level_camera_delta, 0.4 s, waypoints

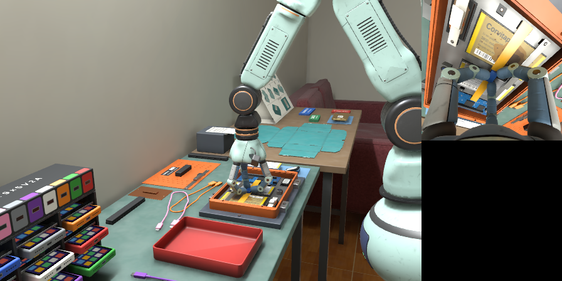R 91 420 1003, 3 100 -1, -92 3 38, 18, tips 0 -12 132, 16 9 132, -17 10 132. Base. Camera 445, -1 26 96, 100 3 0

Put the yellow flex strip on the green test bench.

R500497500500501501485t500521481i471483469m529484470 B500500500
